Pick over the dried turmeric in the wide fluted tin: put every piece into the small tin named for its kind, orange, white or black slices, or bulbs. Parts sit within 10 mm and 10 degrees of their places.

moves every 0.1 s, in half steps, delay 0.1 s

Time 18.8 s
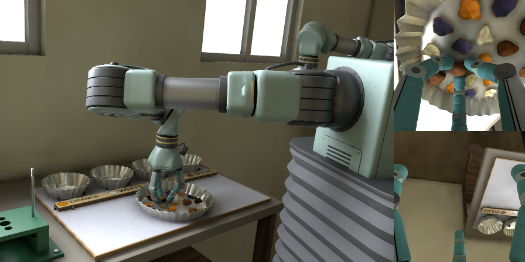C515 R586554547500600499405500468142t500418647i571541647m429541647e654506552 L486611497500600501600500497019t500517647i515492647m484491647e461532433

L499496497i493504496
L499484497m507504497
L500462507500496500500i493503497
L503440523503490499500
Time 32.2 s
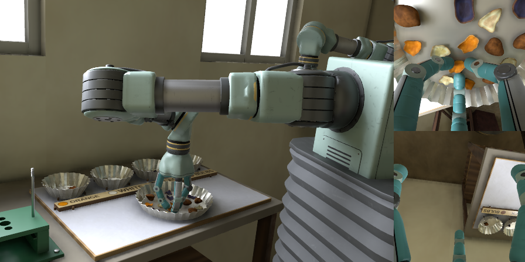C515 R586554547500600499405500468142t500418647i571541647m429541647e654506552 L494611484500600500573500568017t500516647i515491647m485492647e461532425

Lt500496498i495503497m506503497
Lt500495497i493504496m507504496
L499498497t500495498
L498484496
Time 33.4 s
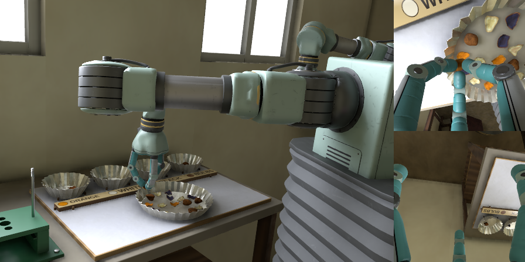C515 R586554547500600499405500468142t500418647i571541647m429541647e654506552 L472599490497600504558499581009t500513645i511494645m489494645e461528419

L359502532507474504500
L359502532507474504500
L359502532509474505500e496500551
L359504532509474505500e497498561
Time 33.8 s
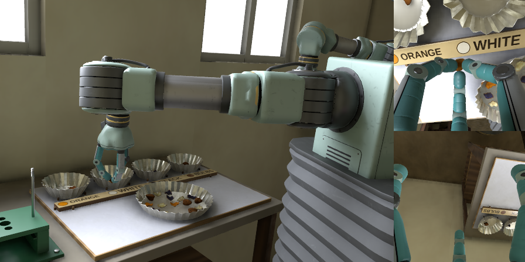C515 R586554547500600499405500468142t500418647i571541647m429541647e654506552 L448599496495600507545496589009t500513645i511494645m489494645e461529421

L359506532509472505500
L362512531509472505500
L377528526509472505500
L406550519510474503500
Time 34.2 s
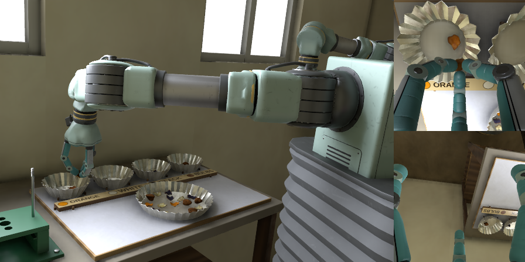C515 R586554547500600499405500468142t500418647i571541647m429541647e655506552 L425600502491599510531493595009t500513645i511494644m489494645e461529431

L440562512508478502500
L470560504
L488544500
Lt500499500i499500500m501500500
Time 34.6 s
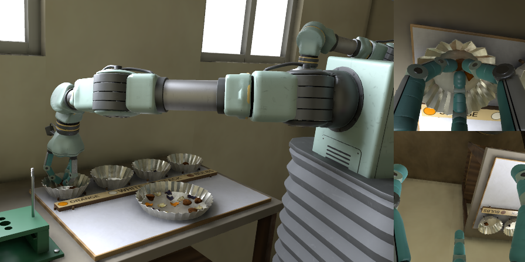C515 R586554547500600499405500468142t500418647i571541647m429541647e655506552 L415609504489599513520490597009t500513645i511494644m489494645e462534441

hold
L501504498
hold
Li498501499m502501499
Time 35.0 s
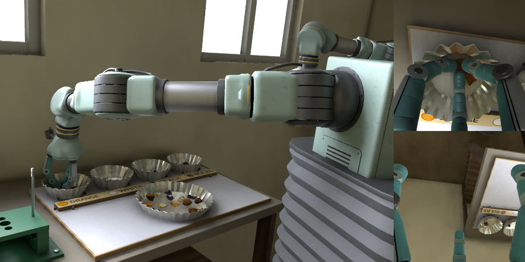C515 R586554547500600499405500468142t500418647i571541647m429541647e655506552 L415611504489599513520489598009t500513645i511494645m489494645e462535442

hold
L500502496t500500499i499500499m501500499
L500500496t500503500i502499500m498499500
L500492496t500505501i505497502m495497502
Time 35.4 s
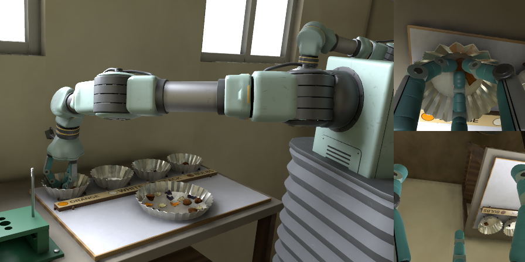C515 R586554547500600499405500468142t500418647i571541647m429541647e655506552 L415611504489599513520490598009t500513645i511494645m490494645e462535441

L502480497t500505501m494497502
L515460495498500499500i504498502
L533442491497500498500t500502501
L565444484496500495500
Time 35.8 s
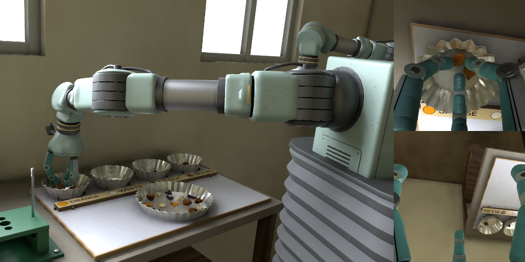C515 R586554547500600499405500468142t500418647i571541647m429541647e655506552 L416606504489599512520490598020t500518646i515491647m484491646e462534440

L596458477496500495500
L621480471494500494500
L632492468494500494500
L635500467494500494500
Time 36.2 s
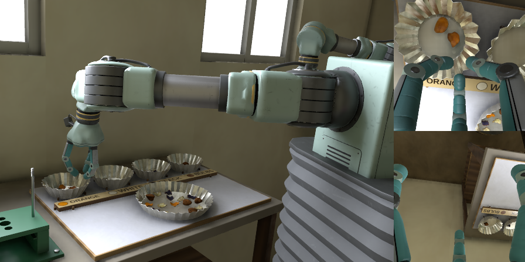C515 R586554547500600499405500468142t500418647i571541647m429541647e655506552 L435599500491599509519493598021t500519647i516491647m484491647e461529427

L635502467494500494500
L636502468494502494500
L636502468495502493500
L635502470495502493500
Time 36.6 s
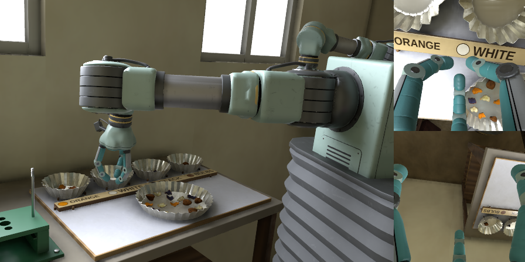C515 R586554547500600499405500468142t500418647i571541647m429541647e654506552 L455599495493600506520495598021t500519647i516491647m484491647e461528422

L631502470495500493500
L618502471494500494500
L602502476494500494500
L578502481494502494500
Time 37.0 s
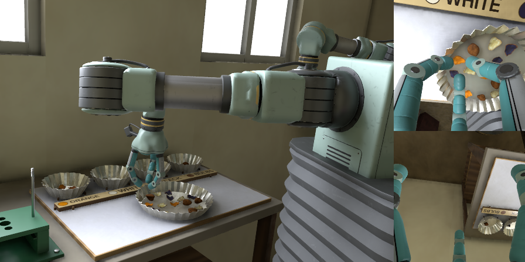C515 R586554547500600499405500468142t500418647i571541647m429541647e654506552 L477599491496600503520497598021t500519647i516491647m484491647e461529420

L556502486494502494500
L533504491494502494500
hold
L504502498499500497500
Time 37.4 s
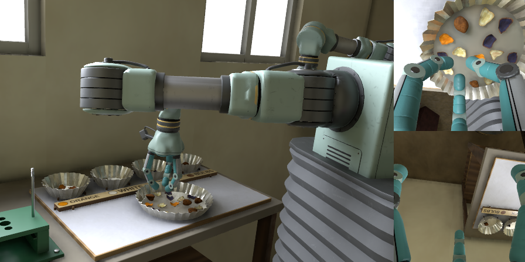C515 R586554547500600499405500468142t500418647i571541647m429541647e654506552 L486599489499600500521500598021t500519647i516491647m484491647e461529423

L499502497
hold
hold
L498524496500506500500t500501500i502499500m499499500
L498544496500512500500e499506513
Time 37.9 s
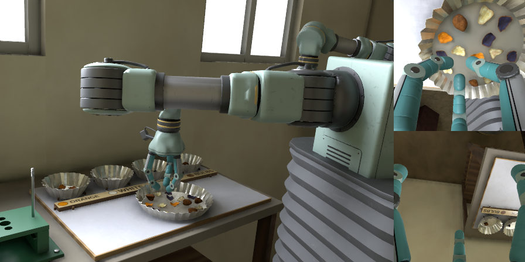C515 R586554547500600499405500468142t500418647i571541647m429541647e654506552 L487599489500600500520500598021t500519647i516491647m484491647e461529423

L498564496500516500500e500508521
L498566499500512500500e500512521
L498554499
L499538497
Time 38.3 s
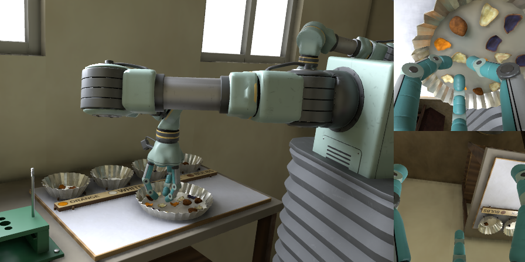C515 R586554547500600499405500468142t500418647i571541647m429541647e654506552 L486607489500600500527500596024t500520647i517490647m483490647e461531425

L499520497
hold
hold
hold
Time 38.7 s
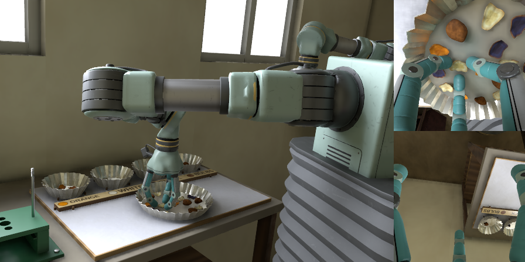C515 R586554547500600499405500468142t500418647i571541647m429541647e654506552 L486611489500600500528500596024t500519647i517490647m483490647e461532426

Lt500495500i495503500m504502500
hold
Lt500495500m504503500
Lt500499499i499501499m501501499
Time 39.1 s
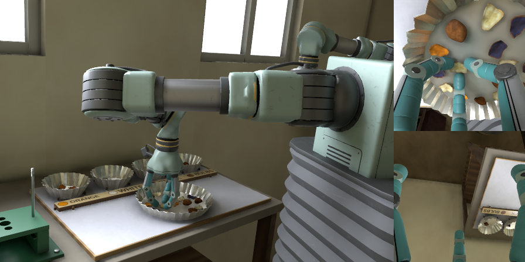C515 R586554547500600499405500468142t500418647i571541647m429541647e654506552 L486611489500600500528500596017t500516647i515492647m485491647e461532426

Lt500496498i495503497m505503497
Lt500495497i492504496m507504496
L498498496i493504497
L498488496
L495468501501506498500
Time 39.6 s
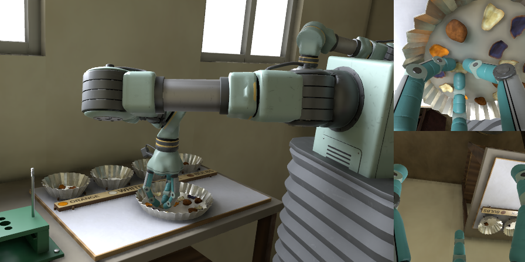C515 R586554547500600499405500468142t500418647i571541647m429541647e654506552 L486611489500600500528500596011t500513645i512494645m488493645e461532426

L485444510501514494500t500498499m505502498
L466434531502522492500
L441444554501526491500
L419464576502526489500i496502498
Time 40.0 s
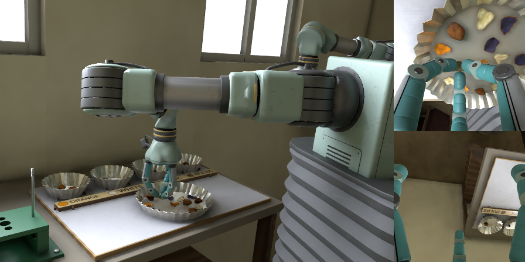C515 R586554547500600499405500468142t500418647i571541647m429541647e654506552 L484604490502600500534499594009t500512645i511494645m488494645e461530424

L406484586502526489500
L401496591502526489500
L401500591503528490500
L404508590503528490500
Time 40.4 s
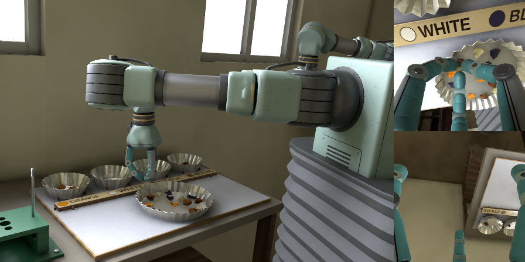C515 R586554547500600499405500468142t500418647i571541647m429541647e654506552 L470599504509600500548496588009t500512645i511494645m489494645e461529434

L406518586505528491500
L421536572505526491500
L441554549505526491500
L466560527504522493500
